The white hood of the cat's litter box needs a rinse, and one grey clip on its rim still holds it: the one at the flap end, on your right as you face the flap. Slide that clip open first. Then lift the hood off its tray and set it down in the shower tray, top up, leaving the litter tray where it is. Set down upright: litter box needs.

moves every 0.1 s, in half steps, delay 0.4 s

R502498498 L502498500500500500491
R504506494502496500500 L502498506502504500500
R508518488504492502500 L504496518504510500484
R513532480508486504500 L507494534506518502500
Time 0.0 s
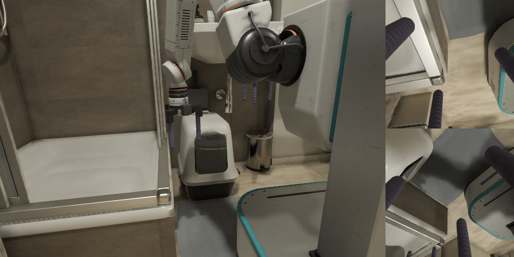C516 R575546500500600500599500513116e669459482 L490570439500600500599500513116e510415409

R517546474512480504493 L507494548508524502490
R519560471516476506500 L510494560510530502500
R517570474518474506486 L512494566510534500490
R515572480516472506500 L512492570512536500500
R514572486516470506494 L512492572512536502489
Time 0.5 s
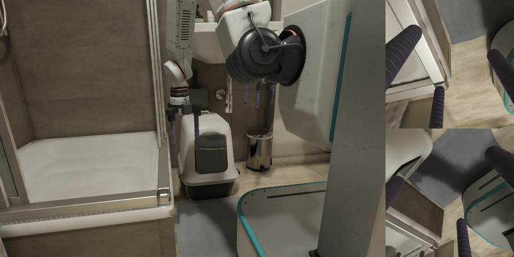C516 R577552496498600504598501521116e671460482 L491570445500600503600500503092e509415409

R512574494518472506500 L514494574512534502500
R508576500518472508493 L514494574512534500490
R504576504518470506500 L514494574514536500500
R502576510518470506493e496544514 L514494576514536502490
R498578512518472506500e496554516 L514494576512534502500
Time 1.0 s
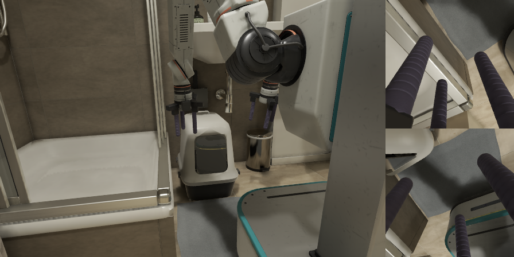C516 R581572491490598519589500547096e675466484 L495568464502599512595502470065e504418411

R498578518518472508493 L516496576512534502500
R495576522518470508500 L514496576512536500500
R493578526518470506495 L514496574512536500500
R491578530518472506500e502570510 L514496574514534502500
R489578532518472508500e504580506 L516496576514534502500
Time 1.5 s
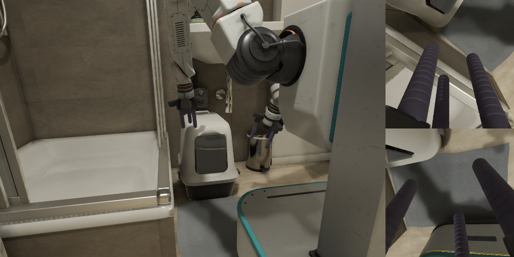C516 R582594493478592531572494569077e674477488 L499567486507597522580508440044e496424415

R487578534518472508500e504578504 L516496576512534500500
R483578536518472508500e504580498 L514498572512534500500
R483578540518472506500e504582496 L516496572514536502500e461554529
R483580540518474506500e502584492 L516498572514536502500
R481576539512482506500e496580490 L514502570512534500500
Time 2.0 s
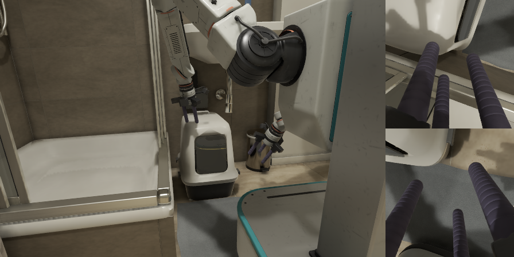C516 R579617501463585538550484585070e674494491 L503567507515595529555516418044e485434421

R481564537508490504500e488568488 L516496572512534500500
R487552528504494502500e486552490 L516500572510530502500
R491536520502498502500e490538492 L516500574508520500500
R494518514 L516500564506512500500
L511500548504506500500
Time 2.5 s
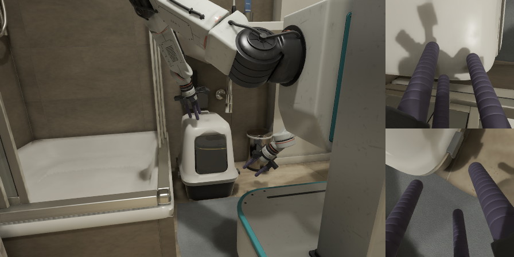C516 R574639511451578539531474591070e673516489 L507567528525591532524526406044e474450428

L507498528
L502496508502502500500
hold
hold
L502498500
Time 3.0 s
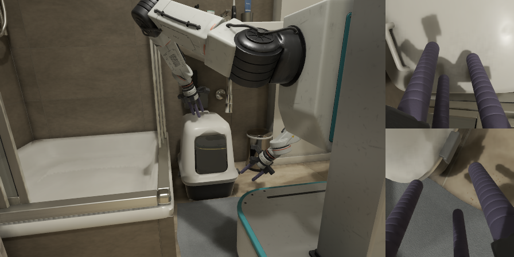C516 R572647515450577539530473592070e670525488 L510568544530590532510530405044e475462439

hold
hold
L502496498
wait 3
Le498506502
Le488518498
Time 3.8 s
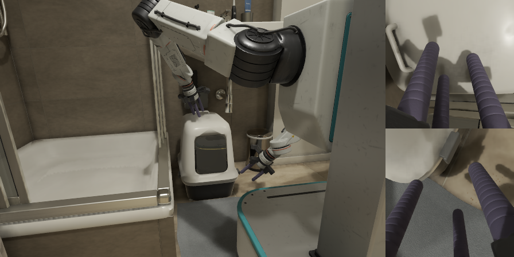C516 R572646515450577539530473591070e670525488 L510568545530590532509531405044e475463440

Le480530495
Le478534493
L502496500e478538495
R502496500 Le480536495
Le482536494
Le482538494
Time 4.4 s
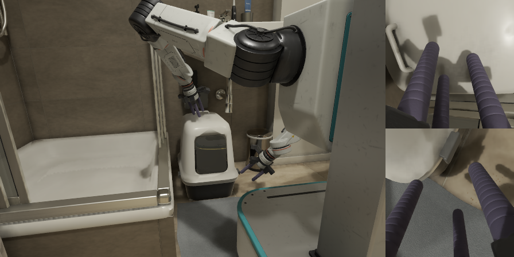C516 R572646515450577539530473591070e670525488 L511568545530590532509531405044e472466438

Le484538494
Le486536494
Le488536496
Le488540496
Le490538496
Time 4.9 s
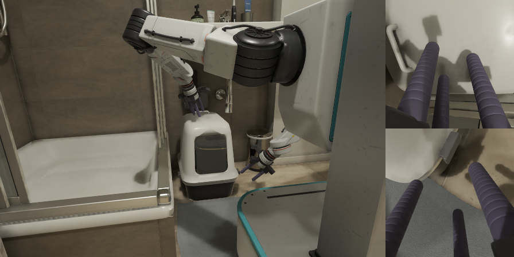C516 R572646515450577539530473591070e670524488 L511568545530590532509531405044e466475436

Le492536498
Le492538496
Le494532496
hold
hold
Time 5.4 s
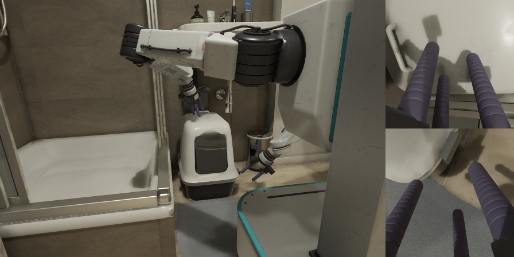C516 R572646515450577539530473591070e670524488 L511568545530590532509531405044e462485434

hold
hold
R494504500500500500473 L502498508502496506500
R488510502500500500460 L506498516506494510500
R486512502500500500460 L511498526508492514500
R488510504502500500460 L511498534511490520500
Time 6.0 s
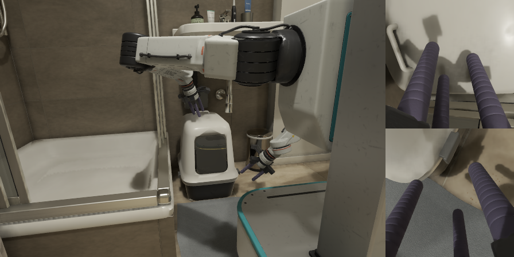C516 R572646515450577539530473591070e670524488 L511568545530590532509531405044e461490433

R488510504502500500466 L515498538515490524500
R488508504 L515498540515488524500
R490506502 L513496540515488522500e535486541
R492506504 L513496542515488522500e537492541
R490506504 L509500544510490518500e539496541
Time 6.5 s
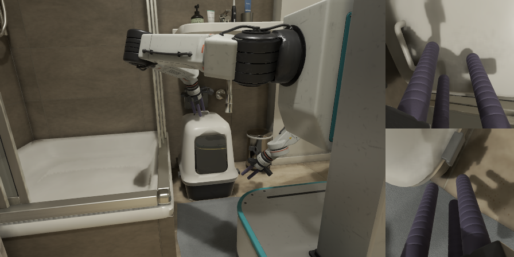C516 R569649516450577540530472591030e667527487 L512568551519590539511538408044e464487437

R492504504 L505504546508494512500e537504539
R496502504 L499508544e531514533
L495510540502498502500e527520529
R500498498 L497512528
L500514516
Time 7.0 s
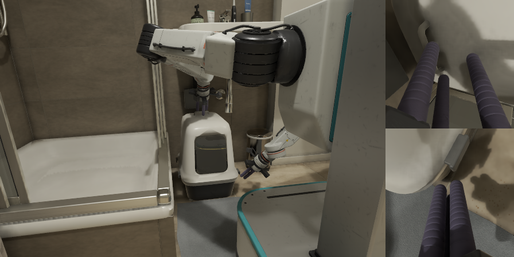C516 R566652517450577540530472591008e663529487 L516568563496586551511551415044e474483447

L498516508
L498514504
L500512502
L500512502500502500460
L500512500500502500460
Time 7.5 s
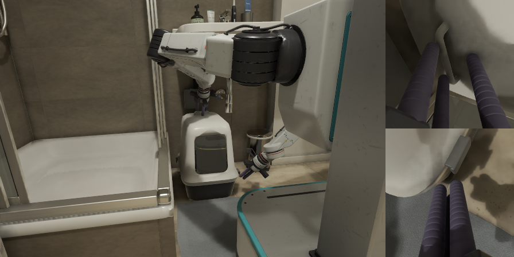C516 R566652517450577540530472591008e662529487 L515572572493585552512553416044e480486454

L500512500500500500460
L500508500500500500470
L500508498500500500500
hold
R500498502
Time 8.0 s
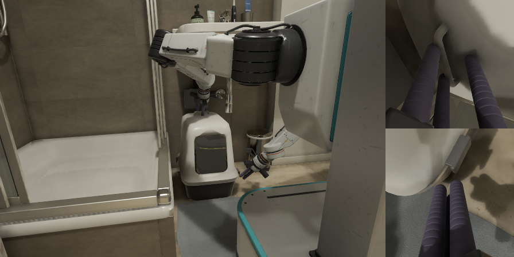C516 R566652517450577540530472591008e662529487 L515573573493585552511553416030e481487455

R498498514
R497498528
R495498536
R495498538
R495496536
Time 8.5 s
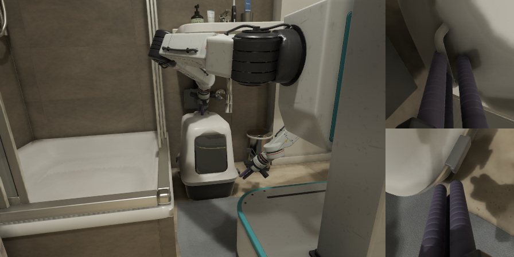C516 R566652518450577540530472591008e662529487 L515573573493584553511554416018e481487455

R497496530 L502508496
R497496528
R499496524
R499494520 L502508496
hold
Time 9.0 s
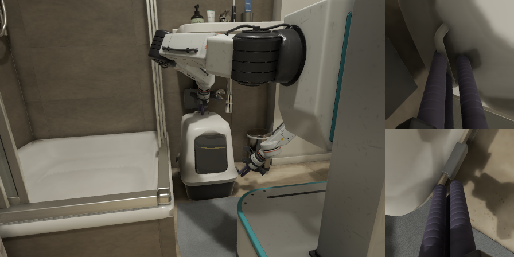C516 R565652525450577539529473592008e659528487 L515573573493584553511554416018e481487455

hold
hold
R498496514
hold
hold
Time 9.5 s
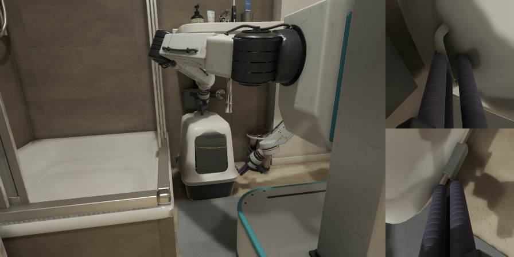C516 R564652528450577539529473592008e657528487 L515573574493584554511554417018e481487455

hold
hold
hold
hold
hold
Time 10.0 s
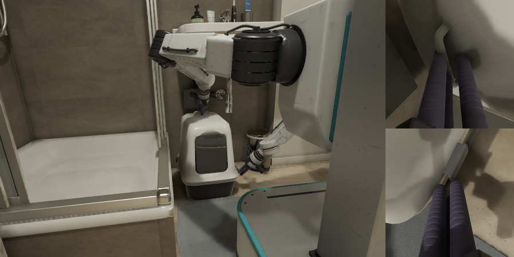C516 R564652528450577539529473592008e657528487 L515573574492584554511554417018e481487455

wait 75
R512488500e520504499
R526482487502500502500 L504506492
R545478477 L504496488
R563472474500498500506 L504484484500500500500
R577468476 L503472476504500500500
R585464478500500500517 L503462470506500502500
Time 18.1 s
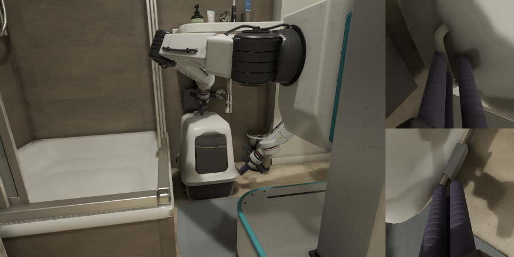C516 R565651528450577540529472591008e659528488 L515573574492584554511554417018e481487455

R587464478e592472486 L503458464508500502500e473486473
R589464476498500500522e593476477 L503460460508500500500
R587464476e589470474 L503462456508500500500
R587464476500500500526e583468470 L505460450508500502500
R587466476e579468466 L504460444508500502500
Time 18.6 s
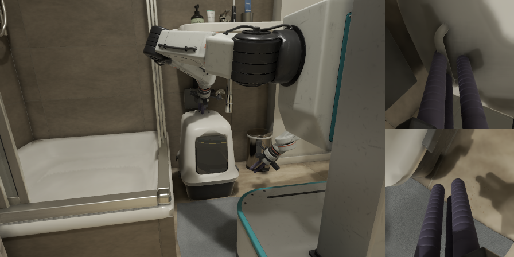C516 R583644522449577540529472592024e679520487 L515569569492583556511556418018e477483451

R587466476500500502526 L504460438510500502500
R587466474 L506458430510500502500
R589464476500500500524 L508454424510500502500
R583464478 L508444424e468496443
R577468478500498500511 L510436428502500500500
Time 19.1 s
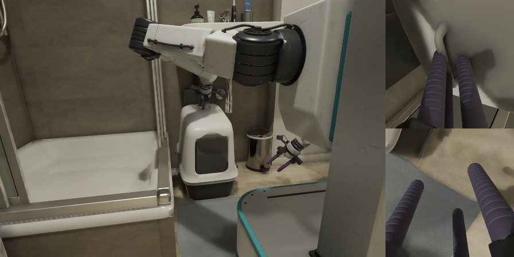C516 R608634515450577539529472592067e704511479 L516559556491577563510564424018e467480439

R560476482 L522436427500496500500
R540486489 L536442427500490500500
R520494495 L540446427498490498500
L540444427498490498500e506470490
L540442427498486500500e512464498
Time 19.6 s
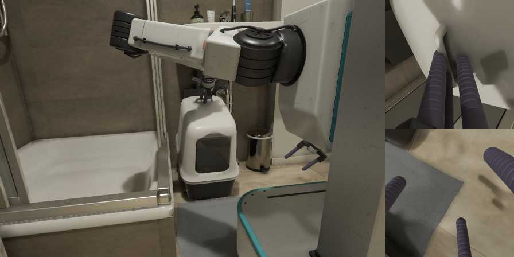C516 R632624508449576539529472592116e726501463 L518546536490572569510569429018e458477423

L540442427500484500500e524450503
L540440429500482500500e528438501
L538440429498480498500
L538440429498476498500
L536438431498472500500
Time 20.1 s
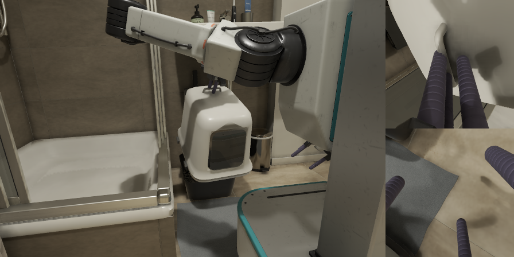C516 R637622507449577539528472592116e729499459 L528531515482573566519569430018e459468419

L532440435500470500500
L528446443500470500500e572418490
L523452451500470500500
L519458459500472500500
L513466466500476500500
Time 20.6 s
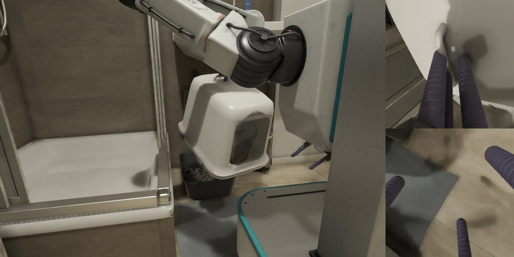C516 R637623507449577539528472592116e729499459 L538516495468574559535568435018e471446418

L509474474500480500500e532476497
L506480482500486498500e512494508
L504486490502492498500e506500506
L502492494
L502496496
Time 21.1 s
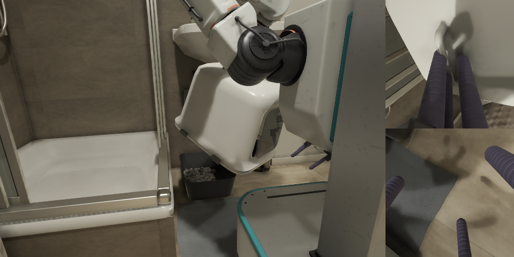C516 R637623507449577539529472592116e729499459 L543504483452574548552567447018e490426412

hold
hold
hold
hold
L498496498
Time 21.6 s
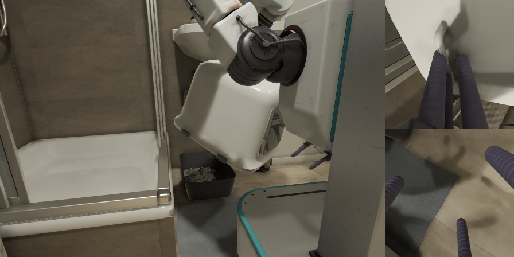C516 R637623507449577539529472592116e729499459 L544502480450574544556567452018e491425413

L496496496
hold
hold
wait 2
R500494500 L500496498
R500490500e502496498 Le502494508
